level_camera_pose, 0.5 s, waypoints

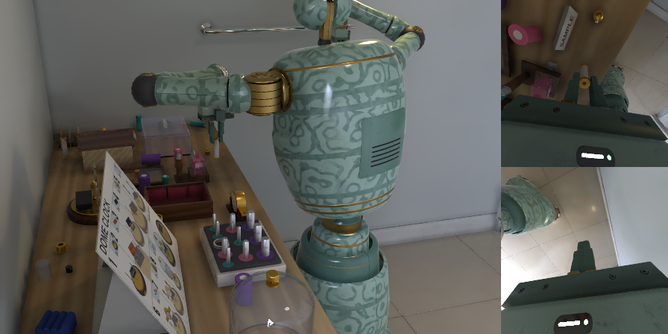R 326 461 1985, 0 100 -1, -12 1 99, 0. L -105 651 1645, 0 100 1, 91 0 41, 19. Base. Camera 1493, 1 42 91, 100 -1 0
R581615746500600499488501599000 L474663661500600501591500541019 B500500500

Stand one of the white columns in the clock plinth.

L468641655499600501592500540000
